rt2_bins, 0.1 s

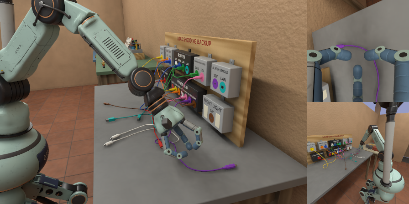R 542 -386 66, 46 -45 -76, -55 53 -64, 27, tips 0 -22 133, 19 11 132, -19 10 132. Base. Camera 319 -869 424, 22 91 -35, 97 -25 -4

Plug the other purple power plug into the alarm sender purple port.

0 132 126 129 125 125 139 207 128 128 128 128 128 128 128 128 128 128 128 128
